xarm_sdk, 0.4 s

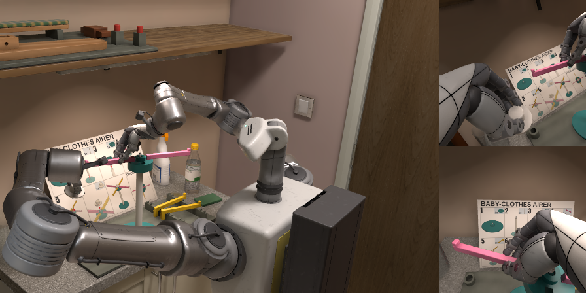R 590 1 305, 22 46 -86, 91 -42 1, 7, tips 16 38 134, 26 60 136, 7 61 135, -11 47 60. L 537 217 304, 21 -42 -88, -90 26 -34, 20, tips 15 -31 134, 26 -66 135, 7 -67 135, -11 -46 60. Base. Camera -482 1005 922, 53 -77 -36, -80 -59 8
right.set_servo_cartesian([590.0, 1.0, 305.4, 179.0, -30.5, 65.6])
right.set_gripper_position(56)
right.move_thumb(16.4, 37.6, 133.8)
right.move_index(25.7, 60.3, 135.6)
right.move_middle(7.1, 60.9, 134.5)
right.move_ring(-11.2, 46.8, 60.2)
left.set_servo_cartesian([537.0, 217.0, 303.9, -158.8, -18.7, -113.4])
left.set_gripper_position(160)
left.move_thumb(15.4, -31.0, 133.9)
left.move_index(25.6, -66.2, 135.5)
left.move_middle(7.3, -67.4, 135.1)
left.move_ring(-10.8, -46.2, 60.0)
base.move(0.0, 0.0, 0.0)

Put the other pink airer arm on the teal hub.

right.set_servo_cartesian([596.0, -1.7, 305.7, 179.1, -30.4, 60.1])
right.set_gripper_position(78)
right.move_thumb(16.2, 35.6, 134.2)
right.move_index(25.7, 61.3, 135.6)
right.move_middle(7.1, 61.9, 134.5)
right.move_ring(-11.2, 46.6, 60.1)
left.set_servo_cartesian([537.1, 217.0, 303.9, -158.9, -18.7, -113.4])
left.set_gripper_position(37)
left.move_thumb(13.4, -51.1, 127.9)
left.move_index(23.8, -55.4, 132.3)
left.move_middle(6.9, -60.3, 132.2)
left.move_ring(-10.8, -46.0, 60.4)
base.move(0.0, -0.1, 0.0)
